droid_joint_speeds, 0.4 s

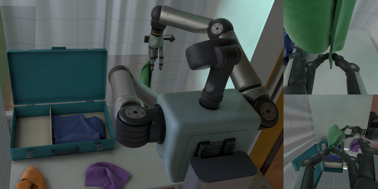R joints 128 -8 -136 57 -65 51 -27, 670 -26 568, 14 -4 -99, -99 0 -14, 1, tips 0 -11 144, 23 77 145, 0 8 145, -23 82 144. L joints 86 -2 -131 91 -48 -57 -91, 605 -25 223, 79 -5 -62, -5 -100 1, 0, tips 0 11 146, 23 -83 143, 0 -8 147, -23 -78 145. Torso joints 937. Base. Camera -588 480 1320, 75 -29 -59, -27 -96 13

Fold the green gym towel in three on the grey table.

[0.00, 0.00, 0.00, 0.00, 0.00, 0.00, 0.00, 1.00, 0.000, 0.000, 0.000, 0.000, 0.000, 0.000, 0.000, 0.000, 0.000, 0.000, 0.000, 0.000, 0.00, 0.00, 0.00, 0.00, 0.00, 0.00, 0.00, 1.00, 0.000, 0.000, 0.000, 0.000, 0.000, 0.000, 0.000, 0.000, 0.000, 0.000, 0.000, 0.000, 0.000, 0.000, 0.000, 0.000]
